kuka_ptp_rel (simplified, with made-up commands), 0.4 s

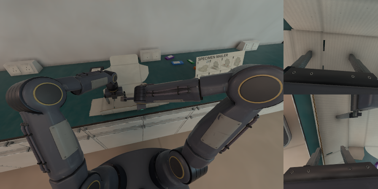R joints -6 17 34 121 -62 51 -12, 419 -74 79, 50 -2 -86, 86 -2 50, 57. L joints -18 41 2 85 -22 63 30, 509 78 15, 1 0 -100, -2 -100 0, 110. Torso joints 412. Base. Camera 47 -16 574, 65 -13 -75, -20 -98 0

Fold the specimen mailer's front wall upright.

R: PTP_REL {A1 4.42, A2 11.09, A3 -0.05, A4 -17.33, A5 13.65, A6 10.17, A7 -19.25}
R: GRIP(56.3)
L: GRIP(109.7)
